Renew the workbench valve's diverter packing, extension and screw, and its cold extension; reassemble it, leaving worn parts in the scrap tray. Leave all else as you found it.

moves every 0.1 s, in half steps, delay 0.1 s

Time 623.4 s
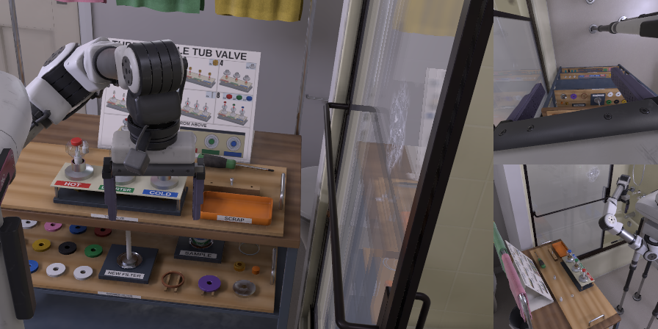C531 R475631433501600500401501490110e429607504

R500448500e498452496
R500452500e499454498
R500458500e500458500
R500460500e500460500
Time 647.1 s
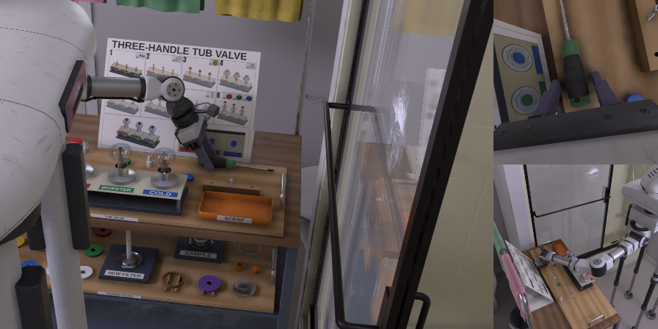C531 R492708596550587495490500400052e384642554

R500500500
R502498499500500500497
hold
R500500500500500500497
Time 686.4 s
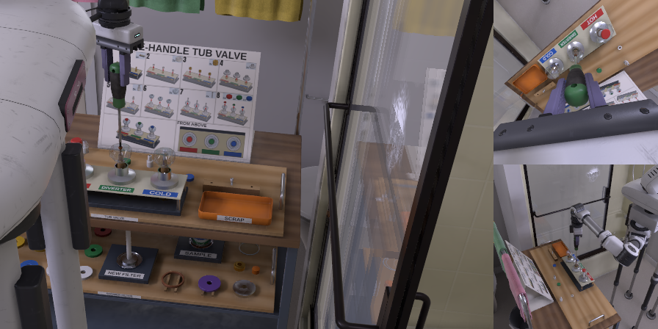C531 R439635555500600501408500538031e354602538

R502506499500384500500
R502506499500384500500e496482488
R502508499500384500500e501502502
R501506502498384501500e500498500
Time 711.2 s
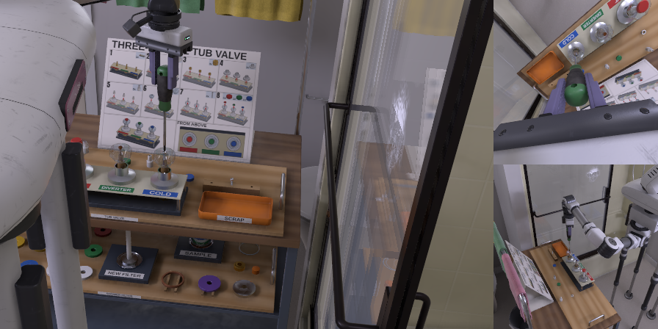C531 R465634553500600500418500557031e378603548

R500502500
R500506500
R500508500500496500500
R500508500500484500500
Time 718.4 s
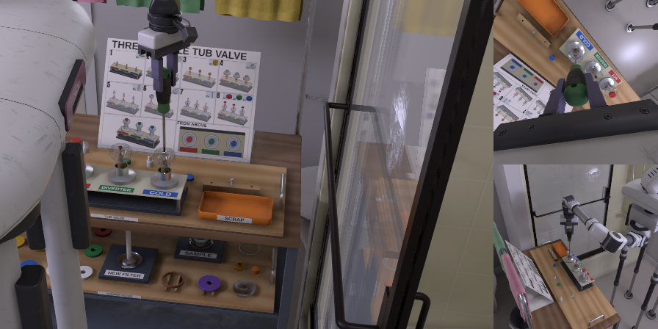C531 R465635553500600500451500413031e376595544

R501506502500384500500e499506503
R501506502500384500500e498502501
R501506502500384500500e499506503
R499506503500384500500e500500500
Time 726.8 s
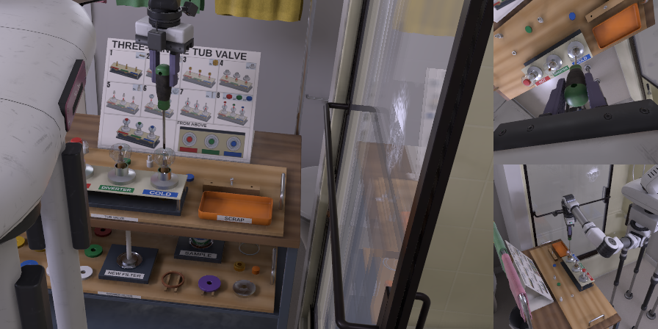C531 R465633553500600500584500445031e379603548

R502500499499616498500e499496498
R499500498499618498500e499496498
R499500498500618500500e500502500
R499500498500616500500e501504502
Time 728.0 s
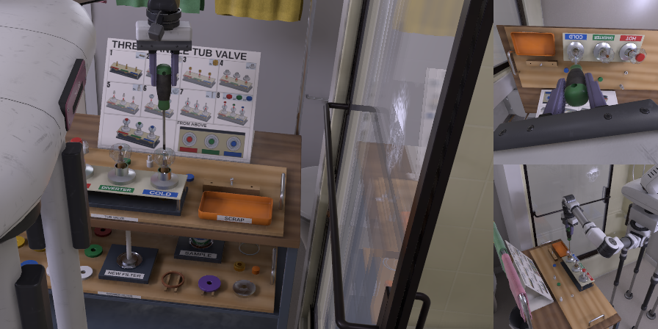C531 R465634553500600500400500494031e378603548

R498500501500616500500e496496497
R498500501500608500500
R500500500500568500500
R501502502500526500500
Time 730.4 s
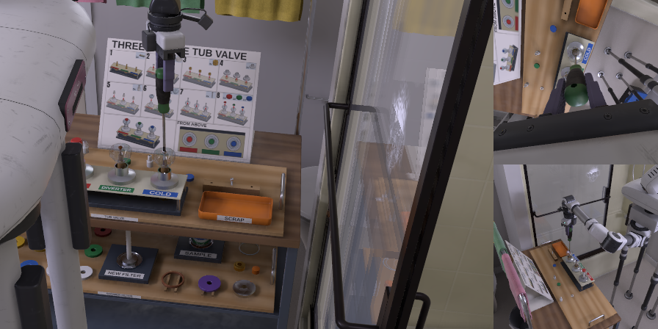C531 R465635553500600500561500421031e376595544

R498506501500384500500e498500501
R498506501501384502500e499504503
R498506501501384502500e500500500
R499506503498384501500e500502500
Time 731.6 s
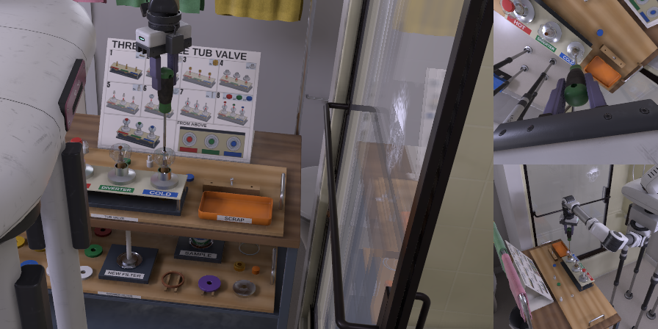C531 R465635553501600500571500571031e376593542

R500486500500554500500
R502494499500594500500
R503500501500612500500
R502500499500616500500e514548524
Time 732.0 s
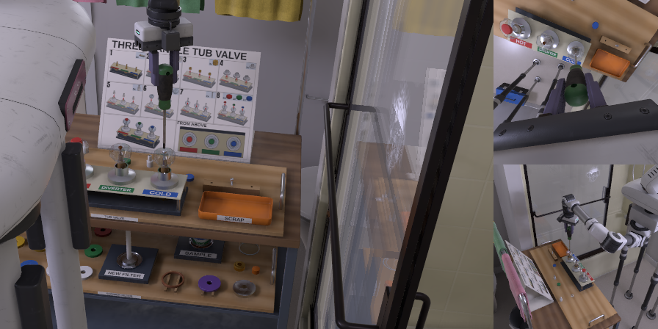C531 R465633553500600500596500529031e377598546

R502500499500616500500e509526513
R500502500500616500500e505512506
R499500498500618500500e500500500
R501500497497618499500e501506502
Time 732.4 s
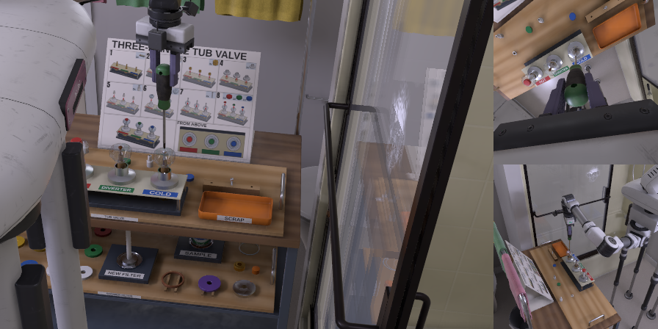C531 R465633553500600500584500446031e379602548

R502500499497616499500e500500500
R502502499499616498500e501504502
R499500498500618500500e496496497
R499500498500618500500e501504502
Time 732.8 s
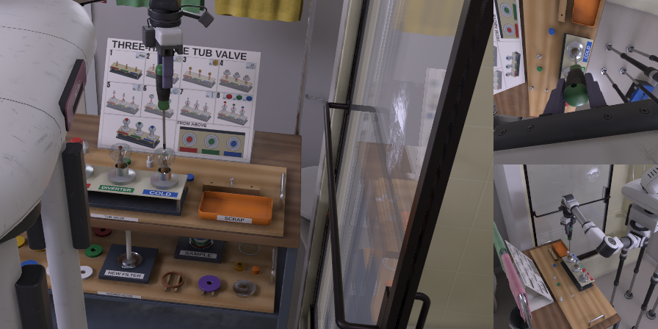C531 R465633553500600500512500401031e379603548

R499500498500616500500e497498499
R500502500499616498500e497500499
R498500501499618498500e496498497
R497500499500618500500e501504502
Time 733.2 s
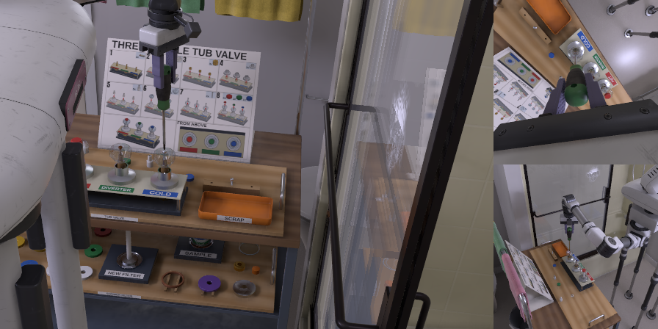C531 R465634553500600500440500420031e379603548

R497500499500616500500e500500500
R500500500500616500500e499494498
R498500501500618500500e500500500
R498500501500618500500e496494497
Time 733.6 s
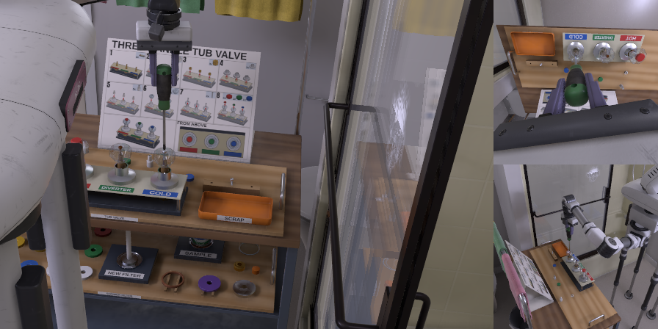C531 R465634553500600500400500494031e378603548

R500502500500618500500e501504502
R500500500500608500500e499496498
R500502500500568500500e496492495
R498502501500524500500
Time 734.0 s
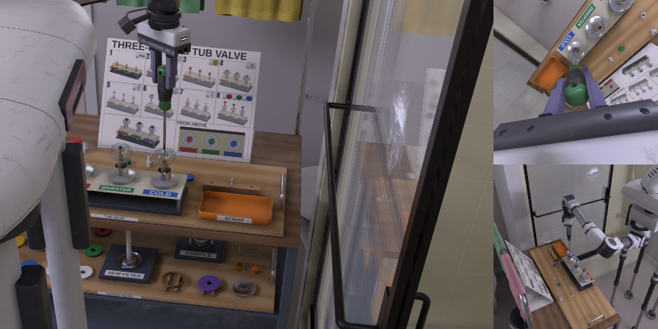C531 R465634553500600500430500571031e378603548

R498506501
R500508500500496500500
R500508500500484500500
R500508500498466501500
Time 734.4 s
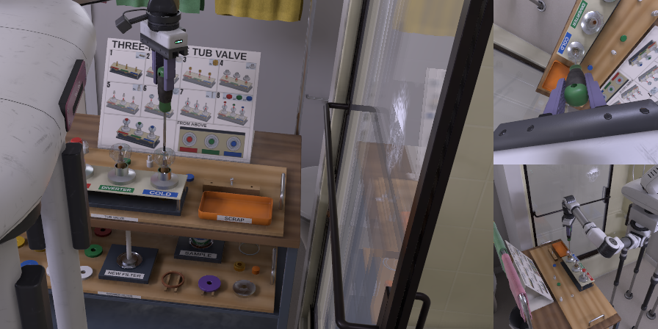C531 R465635553501600500437500578031e377602547

R500506500498434501500
R502506499498406501500e495478489
R502506499499392503500
R502506499500388500500e497472486
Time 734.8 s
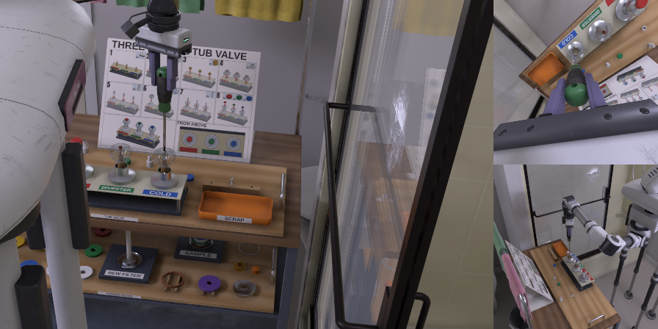C531 R465635553501600500410500543031e376598545

R500506500500386500500e497490495
R500506500500386500500e501504502
R503506501498388501500e501504502
R503506501498388501500e502508504
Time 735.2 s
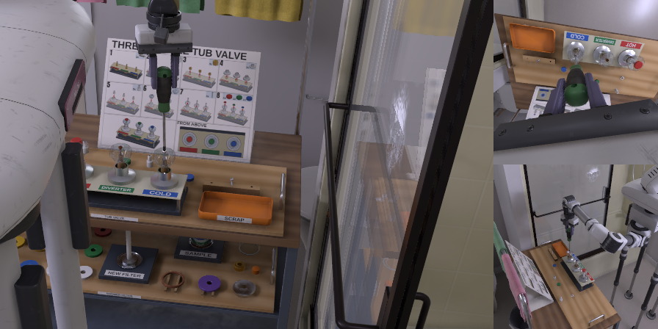C531 R465635553500600500412501453031e376595544

R503506501500386500500e499498498
R501506502500386500500e498502501
R501506502500388500500e498502501
R501506502500388500500e499506503
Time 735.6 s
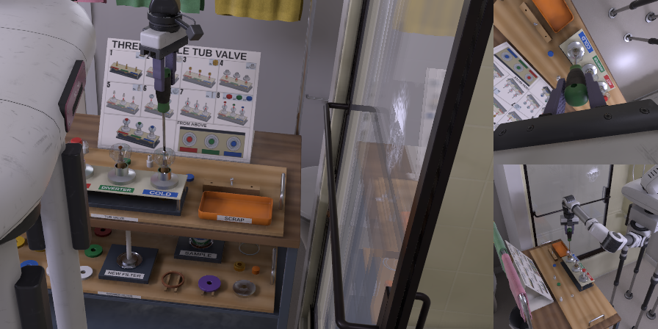C531 R465635553500600500475500403031e377595544

R501506502500386500500e499498498
R501506502500386500500e500500500
R499506503500388500500e500506504
R499506503500388500500e499504503
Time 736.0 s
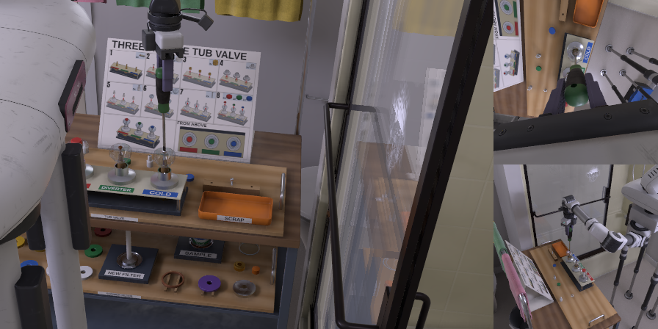C531 R465635553500600500555500416031e376595544

R499506503500388500500e500508504
R500508500501386502500e499498498
R500506500501386502500e500500500
R498506501500388500500e497500499
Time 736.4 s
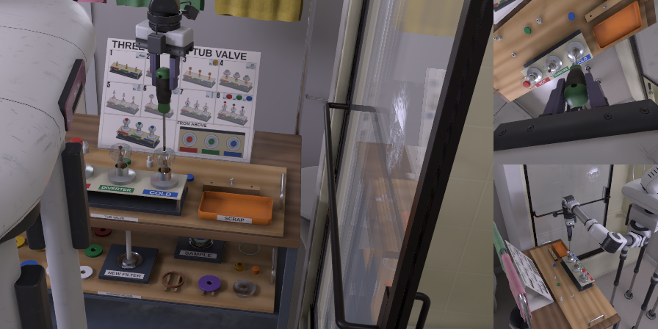C531 R465635553500600500596500473031e376595544

R499508503498388501500e497500499
R498508501500386500500e498504501
R500506500501388502500e497500499
R498506501500392500500e498502501
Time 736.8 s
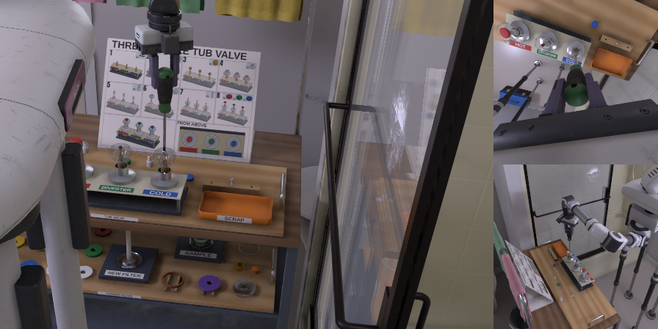C531 R465635553501600501579499562031e376594543

R498498501498418501500
R500490500500446500500
R500480500500462500500
R499474498500472500500e505484491
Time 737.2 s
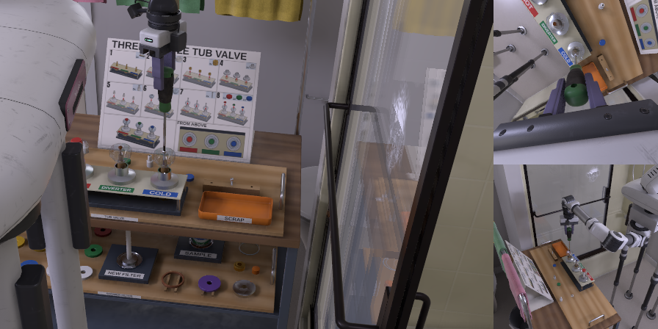C531 R465634553500600500539500592031e376592542

R500482500500484500500
hold
hold
hold
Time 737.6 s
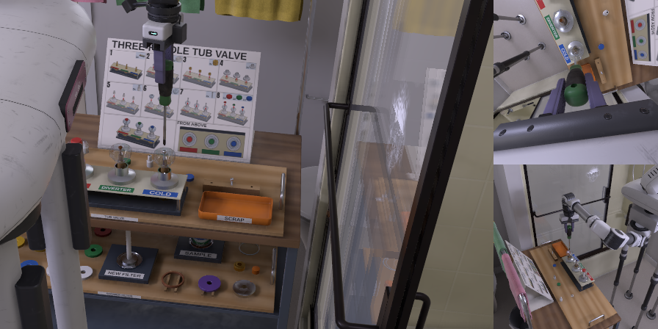C531 R465631553500600500526500597031e376590541

R511498508499518498507
R522496518500538496500
R536510529502560490500
R545524538503578487500
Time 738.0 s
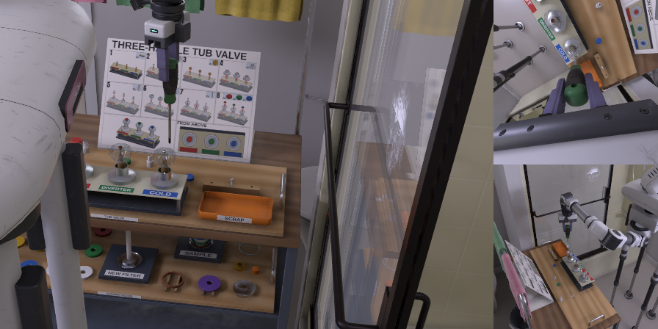C531 R468630556503600500544499590031e378592542

R551532544505586487500
R553534545508588485500
R552532543510590484500
R550532542511590486500
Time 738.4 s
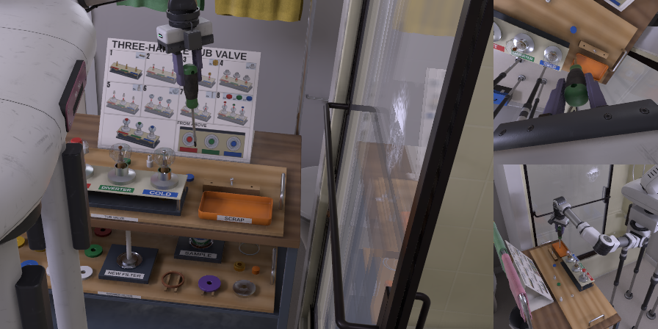C531 R480638566514599499592488538031e387606550

R552532543514588484500
R552532543516588483500
R552532541519588484500
R552532541522586485500
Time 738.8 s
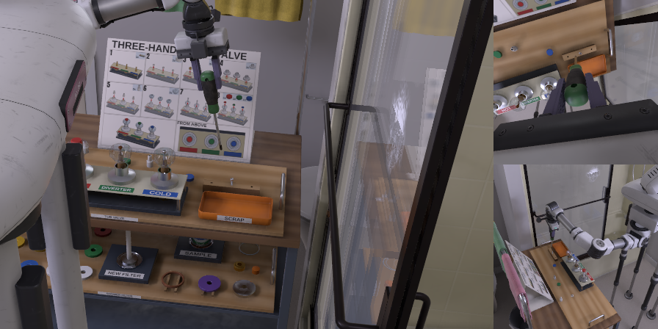C531 R492645575523597498593477472031e395616553

R552532543523586484500
R551530544523586484500
R551530544528586484500
R552532543530584483500
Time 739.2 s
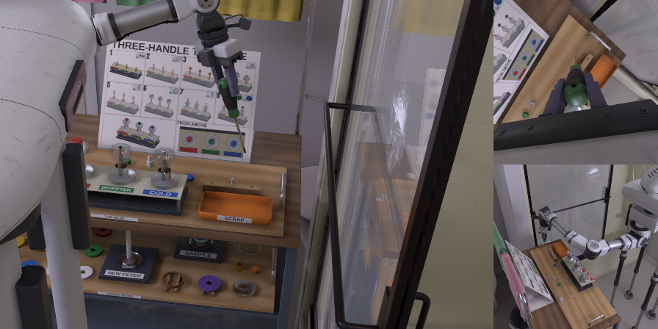C531 R502652583531595496561477424031e401621554

R552536543531584482500
R550544542531580482500
R539562534527562487500
R527574523518542491500
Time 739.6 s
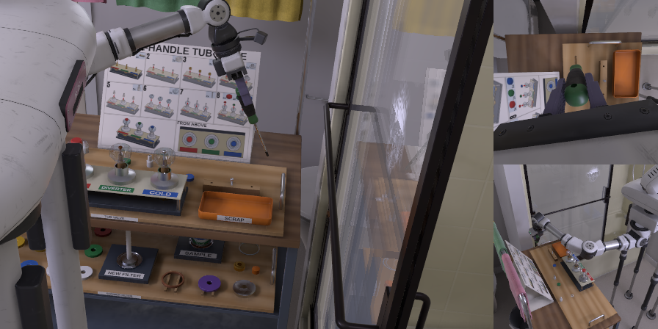C531 R513661592540591496505493400031e410629554

R512564512511522495500
R504546503
R500522500
R500506500500500500500
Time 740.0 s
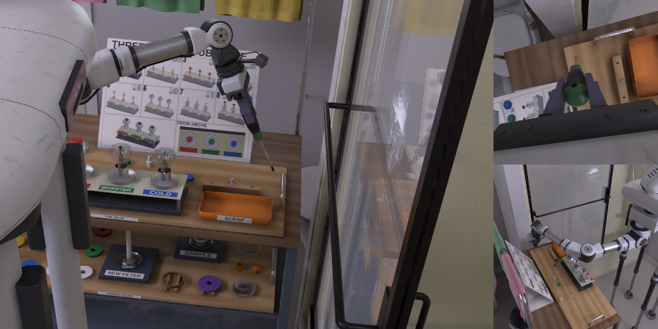C531 R515674594542591496491500400031e411636554

hold
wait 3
Re494446501
Re488424499
Re490402498
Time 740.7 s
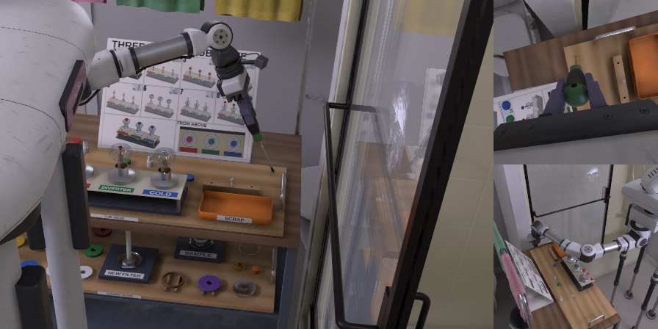C531 R515674594543590496490500400031e411637554

Re496422493
Re503444492
Re507452492
hold
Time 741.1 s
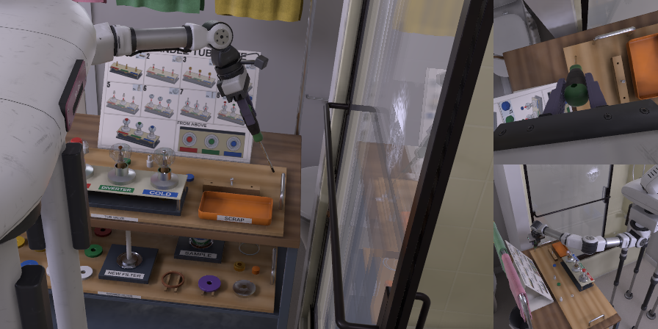C531 R515674594543590496490500400031e410619553

Re503486496
hold
hold
R497502499
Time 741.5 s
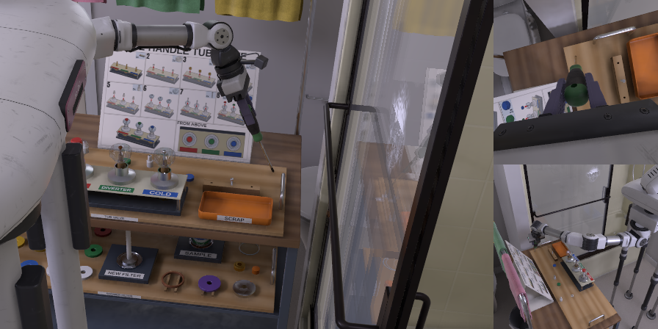C531 R515674594542591496490500400031e411615552

R480512501500500504500
R463526502501500511500
R460530504500500513500
R468526502499500512507
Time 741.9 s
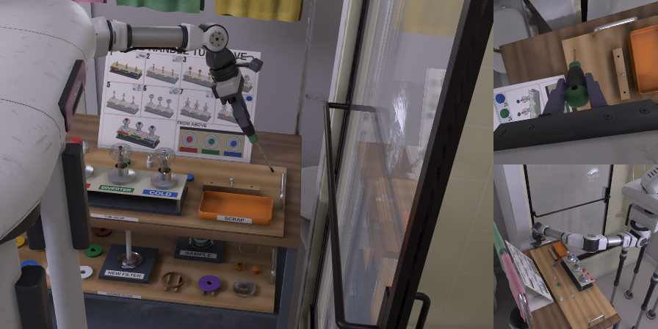C531 R510676594540592497490501400032e408615553

R474526502499500512500
R471528501501500511500
R462542503501500515500
R451558504500500518500
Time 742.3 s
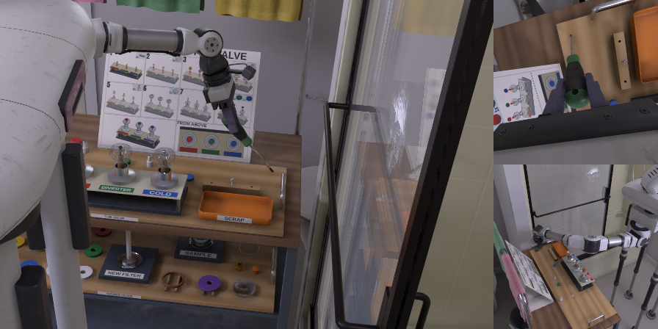C531 R504682595534594497491500400032e405615553

R446572504501500520500
R451578504503500519500
R460578504502500517500
R470574503501500511500
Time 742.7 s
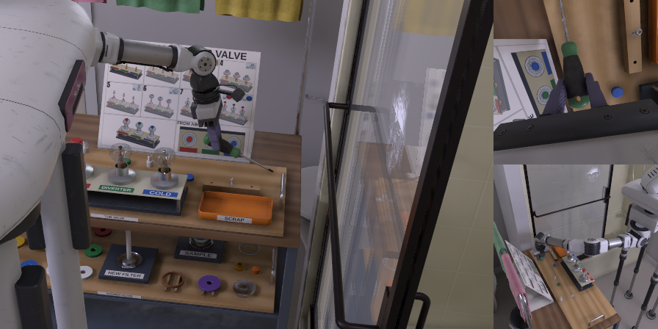C531 R493697596521598498490500400032e403618554

R479560502501500506500
R485546501500500504500
R492524502
hold
